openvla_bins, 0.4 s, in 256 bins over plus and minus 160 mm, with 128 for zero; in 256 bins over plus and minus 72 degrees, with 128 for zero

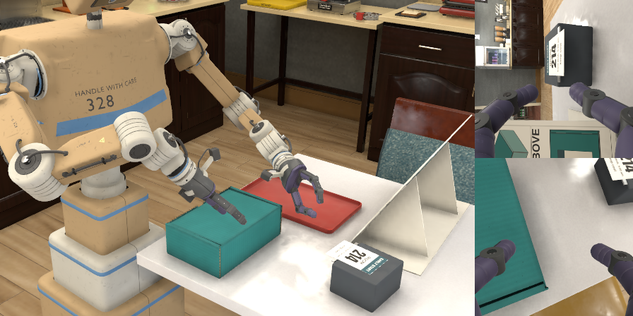R -14 125 1307, 62 60 50, 50 17 -85, 70, tips 0 -44 146, 0 43 146. L 187 115 1419, 40 62 -68, -27 79 56, 28, tips 0 23 146, 0 -22 146. Base. Camera 816, 2 -91 -42

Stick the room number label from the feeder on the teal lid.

128 128 128 128 128 128 142 128 128 128 128 128 128 142 161 94 130 133 127 57 128 128 128 128 128 128 128 128 128
